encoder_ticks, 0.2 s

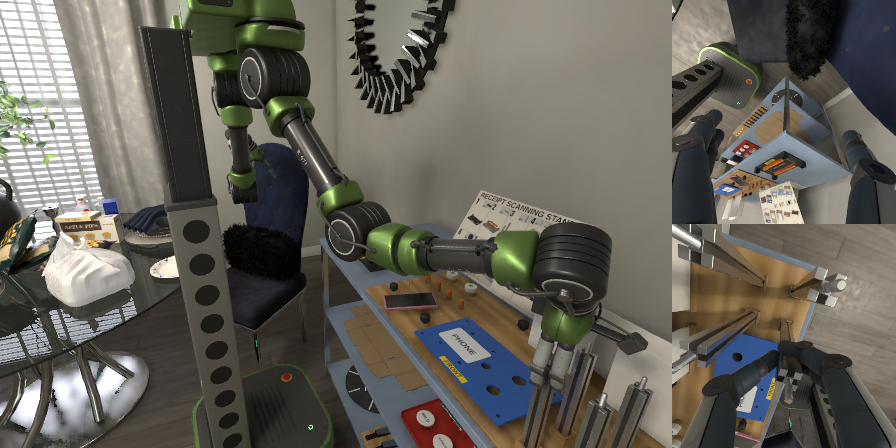R joints 73 35 69 40 -99 102, 320 -769 176, 0 0 -100, -97 -24 0, 4, tips 0 -11 144, 12 2 144, -12 17 147. L joints 80 9 122 44 -109 159, 242 560 254, 16 -29 -94, 88 48 0, 126, tips 0 75 145, 12 -74 147, -12 -74 147. Torso joints 691. Base. Camera -157 -971 582, 43 84 -34, 89 -46 -2
2880,2451,2837,2508,917,3204,4,0,-11,144,12,2,144,-12,17,147,2963,2145,3442,2553,810,3858,126,0,75,145,12,-74,147,-12,-74,147,691,0,0,2048

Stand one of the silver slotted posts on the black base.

2880,2452,2837,2508,916,3204,0,0,3,137,12,-4,141,-12,-2,139,2963,2145,3442,2553,810,3857,126,0,75,145,12,-74,147,-12,-74,147,691,0,0,2048
